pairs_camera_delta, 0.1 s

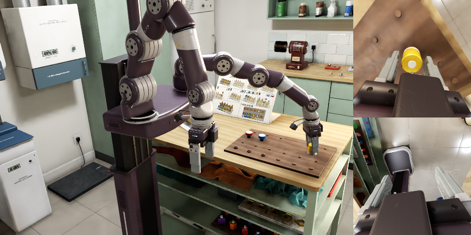R 83 136 974, 6 93 37, -48 35 -81, 94. L 646 140 1471, 20 91 36, -2 37 -93, 55. Base. Camera 759, -6 -93 -37

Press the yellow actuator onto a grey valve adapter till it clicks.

R: position x=+0 y=+0 z=+0 | L: position x=+0 y=+3 z=+1 rotation rx=+0.0 ry=+0.0 rz=-0.1 | base forward=+0 left=+0 turn_left=+0.0
